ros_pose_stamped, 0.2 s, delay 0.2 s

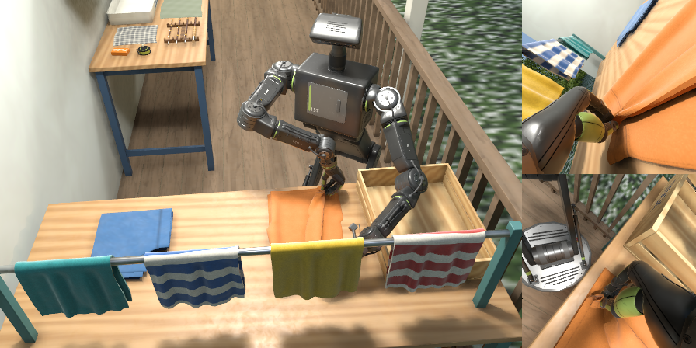R 260 88 833, 22 -33 -92, -57 72 -40, 0, tips 16 39 125, 21 52 126, 7 51 125, -12 47 122, -28 49 109. L 666 246 829, 42 -15 -89, -52 77 -37, 0, tips 19 -43 124, 18 -57 125, 6 -49 125, -13 -47 121, -27 -49 109. Base. Camera 1550 582 2119, -64 -39 -66, -50 87 -3
right_pose: {position: {x: 0.2603, y: 0.0883, z: 0.8331}, orientation: {x: -0.319, y: 0.926, z: -0.196, w: 0.050}}
right_gripper: {position: 0.0000}
right_thumb: {thumb_x: 0.0155, thumb_y: 0.0389, thumb_z: 0.1250}
right_index: {index_x: 0.0211, index_y: 0.0521, index_z: 0.1262}
right_middle: {middle_x: 0.0068, middle_y: 0.0510, middle_z: 0.1251}
right_ring: {ring_x: -0.0124, ring_y: 0.0471, ring_z: 0.1220}
right_little: {little_x: -0.0280, little_y: 0.0492, little_z: 0.1093}
left_pose: {position: {x: 0.6664, y: 0.2458, z: 0.8292}, orientation: {x: -0.308, y: 0.923, z: -0.141, w: 0.182}}
left_gripper: {position: 0.0000}
left_thumb: {thumb_x: 0.0192, thumb_y: -0.0429, thumb_z: 0.1239}
left_index: {index_x: 0.0179, index_y: -0.0574, index_z: 0.1255}
left_middle: {middle_x: 0.0063, middle_y: -0.0492, middle_z: 0.1254}
left_ring: {ring_x: -0.0126, ring_y: -0.0475, ring_z: 0.1213}
left_little: {little_x: -0.0274, little_y: -0.0492, little_z: 0.1093}
base: {forward: 0.0000, left: 0.0000, turn_left: 0.000}

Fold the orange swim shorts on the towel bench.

right_pose: {position: {x: 0.2572, y: 0.0928, z: 0.8329}, orientation: {x: -0.320, y: 0.932, z: -0.164, w: 0.043}}
right_gripper: {position: 0.0392}
right_thumb: {thumb_x: 0.0153, thumb_y: 0.0177, thumb_z: 0.1233}
right_index: {index_x: 0.0215, index_y: 0.0753, index_z: 0.1240}
right_middle: {middle_x: 0.0037, middle_y: 0.0738, middle_z: 0.1246}
right_ring: {ring_x: -0.0126, ring_y: 0.0678, ring_z: 0.1222}
right_little: {little_x: -0.0275, little_y: 0.0730, little_z: 0.1096}
left_pose: {position: {x: 0.6631, y: 0.2511, z: 0.8310}, orientation: {x: -0.305, y: 0.930, z: -0.110, w: 0.173}}
left_gripper: {position: 0.0373}
left_thumb: {thumb_x: 0.0143, thumb_y: -0.0170, thumb_z: 0.1235}
left_index: {index_x: 0.0214, index_y: -0.0741, index_z: 0.1248}
left_middle: {middle_x: 0.0037, middle_y: -0.0707, middle_z: 0.1246}
left_ring: {ring_x: -0.0125, ring_y: -0.0719, ring_z: 0.1211}
left_little: {little_x: -0.0283, little_y: -0.0730, little_z: 0.1095}
base: {forward: -0.0001, left: 0.0002, turn_left: 0.000}
